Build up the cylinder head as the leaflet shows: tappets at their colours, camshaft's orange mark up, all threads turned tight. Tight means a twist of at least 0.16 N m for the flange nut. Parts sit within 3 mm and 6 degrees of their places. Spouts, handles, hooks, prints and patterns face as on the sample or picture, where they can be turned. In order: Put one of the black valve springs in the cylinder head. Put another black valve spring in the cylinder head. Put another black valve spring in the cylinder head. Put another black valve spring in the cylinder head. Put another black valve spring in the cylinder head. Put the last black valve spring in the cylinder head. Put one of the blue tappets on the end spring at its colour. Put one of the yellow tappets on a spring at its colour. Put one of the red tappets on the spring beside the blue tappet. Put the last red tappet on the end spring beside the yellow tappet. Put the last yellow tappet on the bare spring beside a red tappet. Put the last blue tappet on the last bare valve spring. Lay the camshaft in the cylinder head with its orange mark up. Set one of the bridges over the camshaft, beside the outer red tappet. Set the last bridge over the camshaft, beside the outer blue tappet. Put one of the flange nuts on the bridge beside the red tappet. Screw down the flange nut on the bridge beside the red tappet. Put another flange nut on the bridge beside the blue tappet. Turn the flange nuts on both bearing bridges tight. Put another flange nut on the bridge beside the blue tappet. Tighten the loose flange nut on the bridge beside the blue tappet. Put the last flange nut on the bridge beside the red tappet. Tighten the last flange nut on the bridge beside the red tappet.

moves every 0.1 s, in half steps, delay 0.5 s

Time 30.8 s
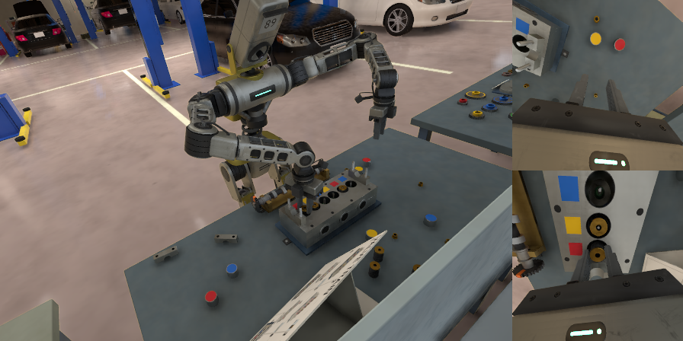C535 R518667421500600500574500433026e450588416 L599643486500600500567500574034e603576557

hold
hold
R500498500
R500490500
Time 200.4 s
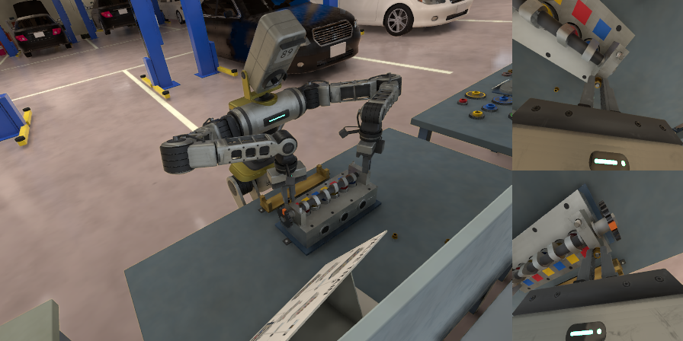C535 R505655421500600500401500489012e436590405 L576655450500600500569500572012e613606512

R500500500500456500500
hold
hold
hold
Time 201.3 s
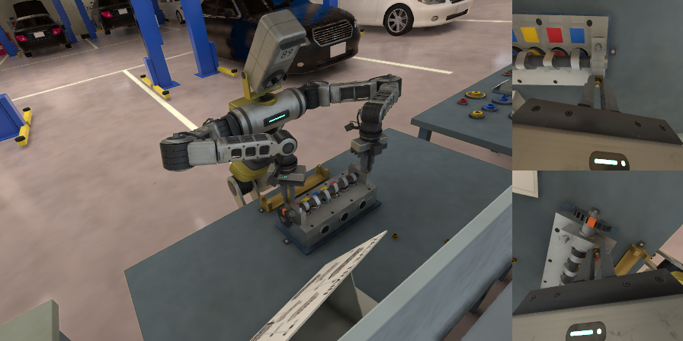C535 R505655421500600500405500532012e436589405 L576655450500600500593500536012e613607512

hold
hold
R500500500500530500500
R500500500500560500500
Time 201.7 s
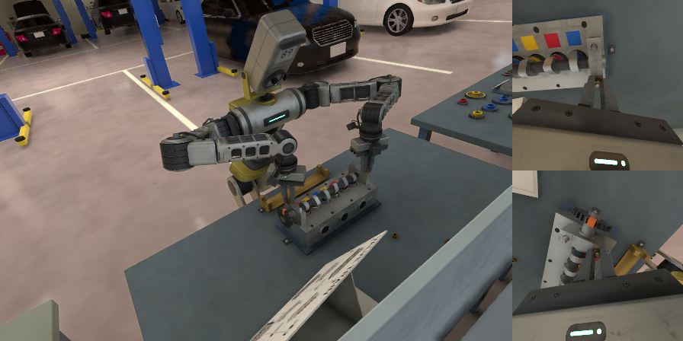C535 R505655421500600500405500532012e436589405 L576655450500600500597500524012e613607512

R500500500500568500500e500488504
R500500500500560500500
R500500500500536500500
hold
hold
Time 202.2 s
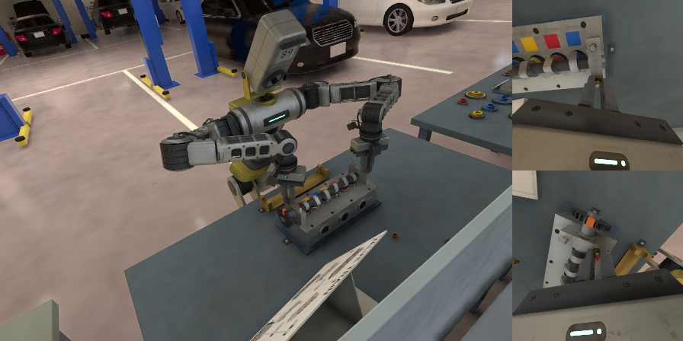C535 R505655421500600500411500546012e436589406 L576655450500600500597500524012e613607512

R500500500500478500510 L500500500500504500510
R500500500500454500500 L500498500
R500500500500428500500 L500486500
R500500500500410500500e500508498 L500474498500500500500
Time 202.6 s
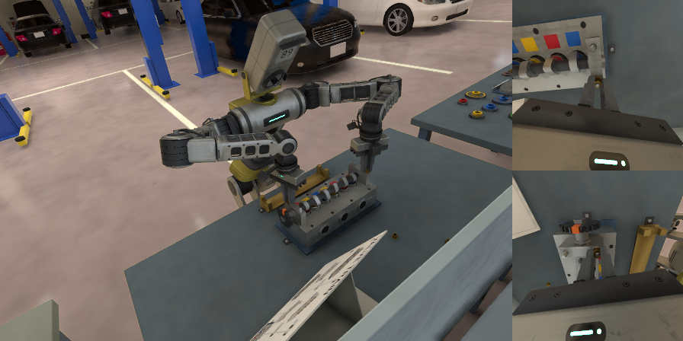C535 R505655421500600500432500574012e436587406 L576655450500600500597500523012e613607512

R500500500500402500500 L502464492
R500500500500398500500 L505462480500498500509
R500500500500398500500 L510490461500494500500
R500500500500400500500e498508496 L513526445500492500500
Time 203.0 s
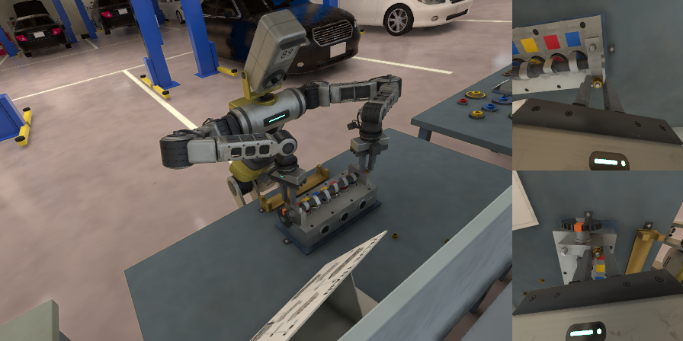C535 R505655421500600500417500556022e436589406 L576655450500600500598500522022e613607512

R500500498500400500500 L517552429500490500500
R500500498500398500500 L520562419500488500500
R500502500502398500500 L520568415500488500500
R500500500502398500500e500508498 L520570415498488500500
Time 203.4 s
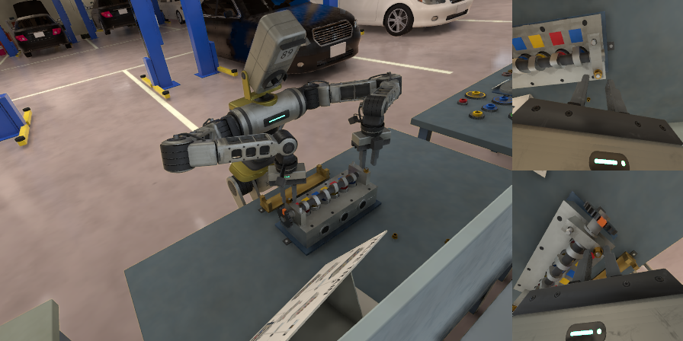C535 R505655421500600500401500485022e436591405 L577647447500600500597500523031e612604509

R500500500500400500500 L522570415498486500500
R500500500500400500500 L520568417498488498500
R500500500500398500500 L518564421500490498500
R500500500500398498500e498506500 L517556429498490500500
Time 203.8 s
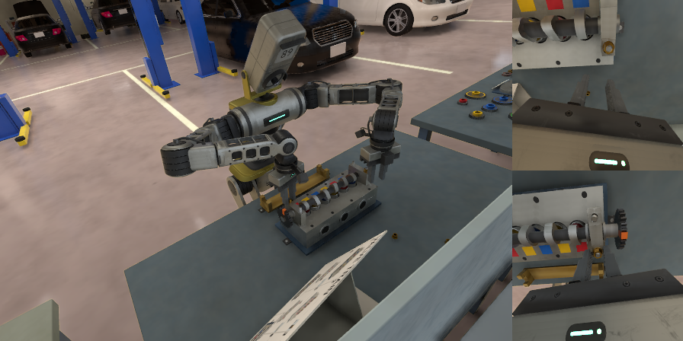C535 R505655421500600500438500421022e436594404 L581659431500600501595500531031e607610497

R500500500500398500500 L514540449498492500500
R500500502500398500500 L509526470498494498500
R500500500502400500500 L505512484
R500500500502400500500e498506498 L502504494
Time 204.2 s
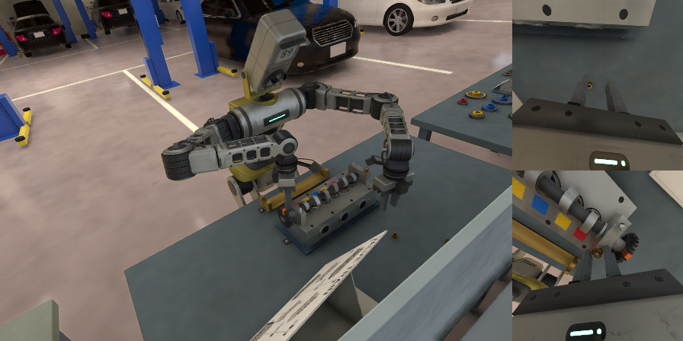C535 R505655421499600500510500400022e436596403 L586673413500600501592500539031e596616482

R500500500500398500500
R500500500500406500500
R500500500500442500500
R500500500500478500500
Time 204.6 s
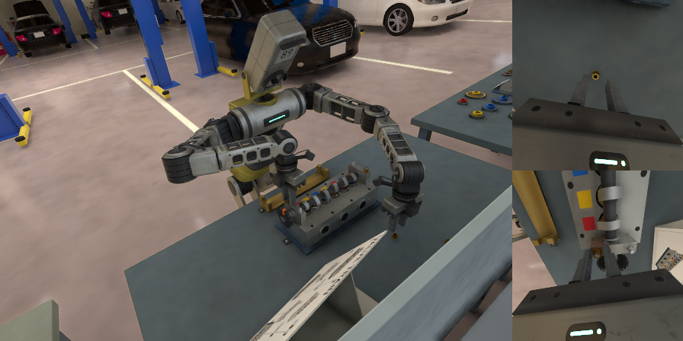C535 R505655421500600500576500435022e436598403 L588681404500600500590500544031e588620476

hold
hold
R500500500500480500500 L498508500
R500500500500462500478 L496518500
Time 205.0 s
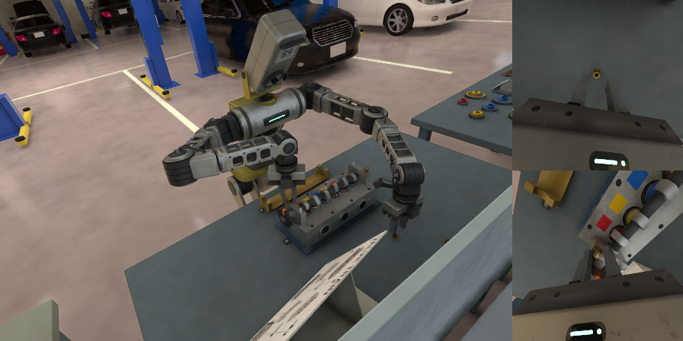C535 R505655421500600500600500499022e436600403 L588681404500600500590500544031e588620476

R500500500500472500500 L496528500
L498530500
L498528500
L500522500
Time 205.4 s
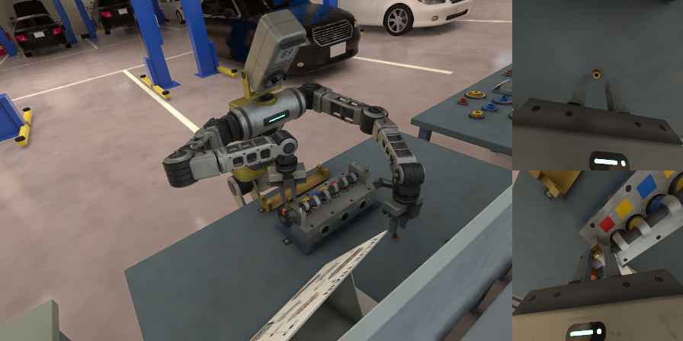C535 R505655421500600500600500505022e436600403 L588681404500600500590500544031e588620476

L500512500
hold
hold
L502500500502500500469
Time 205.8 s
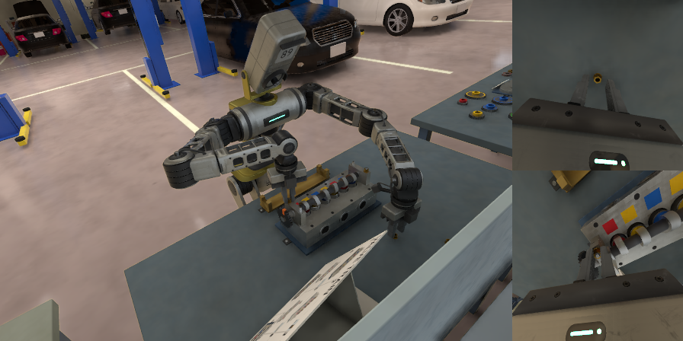C535 R505655421500600500598500522012e436600402 L587687404500600500590500544031e587623475

hold
hold
hold
hold
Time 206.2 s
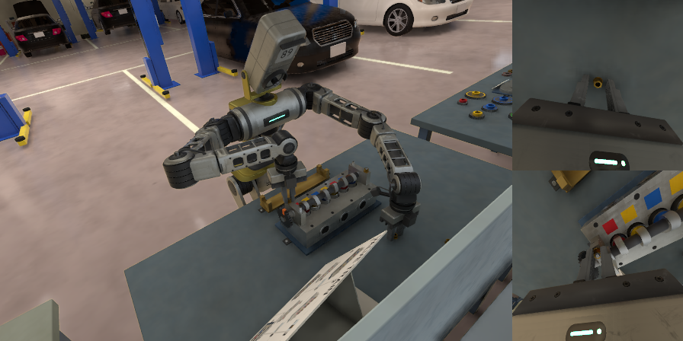C535 R505655421500600500598500521012e436600402 L587690404500600500590500544031e586624475

hold
L498486500
L498470500
L500446502
L500426506500498502500
L497410514500496502500
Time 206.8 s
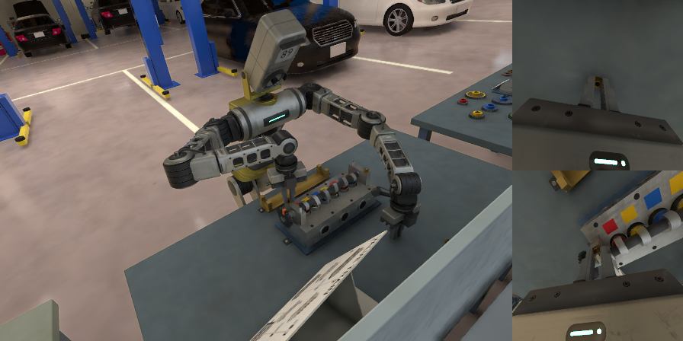C535 R505655421500600500598500521012e436600402 L588690404500600501590500544012e586624475

L493404524500494500500
L490406537500488500500
L486414549500484500500
L481426563502480500500
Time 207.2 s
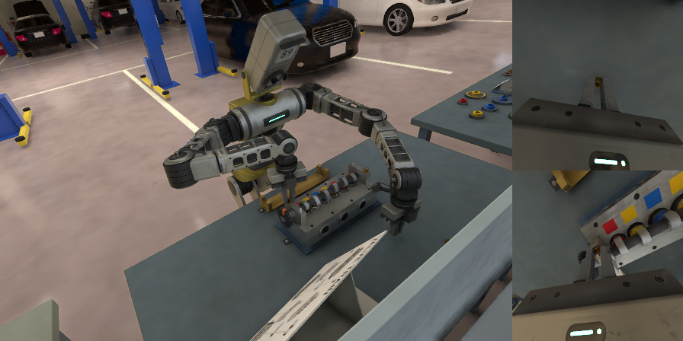C535 R505655421500600500598500521012e436600402 L587681404500600500590500544012e588618476

L478440577502476502500
L474458587502472502500
L471474596502470500500
L469484598502470500500e537488564
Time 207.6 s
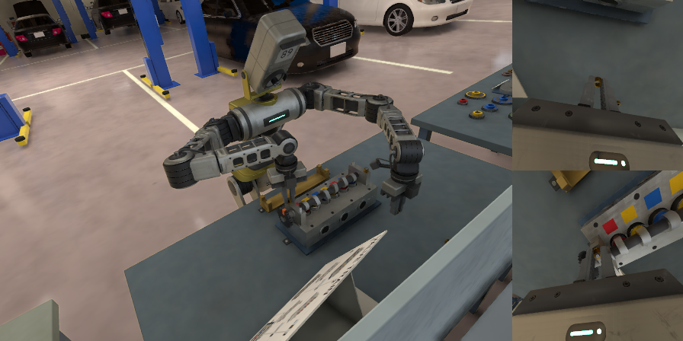C535 R505655421500600500598500521012e436600402 L585661410500600500586500551012e596609483

L469490598502470502500e533488566
L471492598502470502500
L471492596500470502500
L474494581500474502500
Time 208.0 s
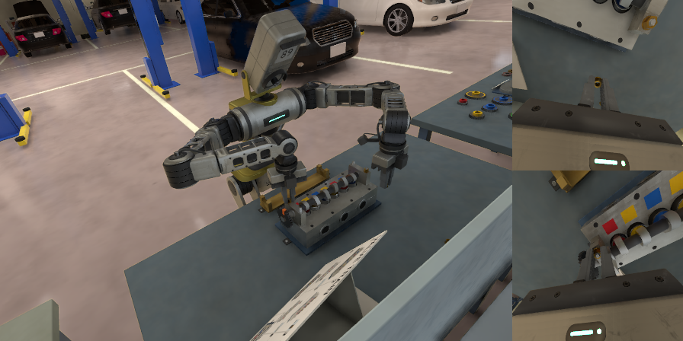C535 R505655421500600500598500521012e436600402 L580649427500600500575500566012e606604496

L479496565502478502500
L484498545502484500500
L491498526502492500500
L497500512
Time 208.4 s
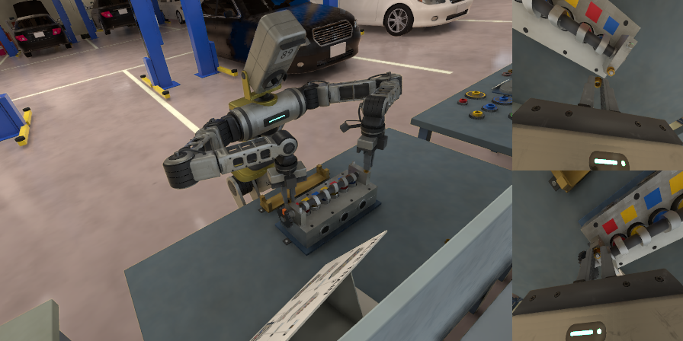C535 R505655421500600500598500521012e436600403 L573646448500600500559500581012e612602511

L498500504500498502500
hold
L500500500500500500500
hold
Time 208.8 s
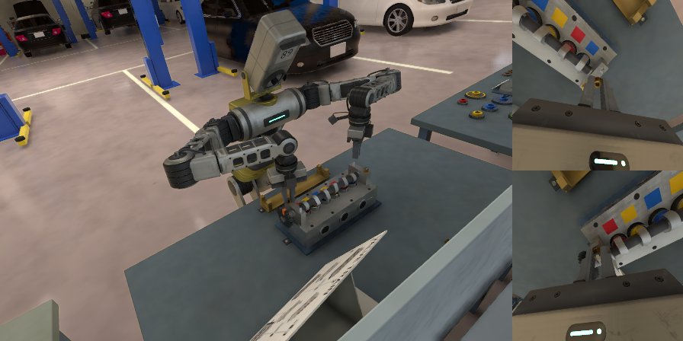C535 R505655421500600500598500521012e436600403 L569645461500600500547500588012e614602517

hold
L500508500
L500516500
L498524500
